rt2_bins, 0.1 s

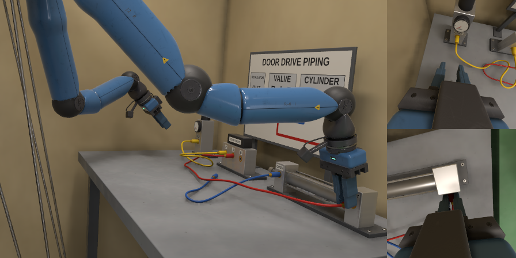R 683 -384 71, 27 0 -96, -1 -100 0, 14. L 572 469 128, 69 -1 -73, -2 -100 -1, 30. Base. Camera -23 -1037 321, 43 89 -13, 90 -42 7

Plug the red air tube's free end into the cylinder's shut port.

0 128 128 128 128 128 128 175 128 128 128 128 128 128 173 128 128 128
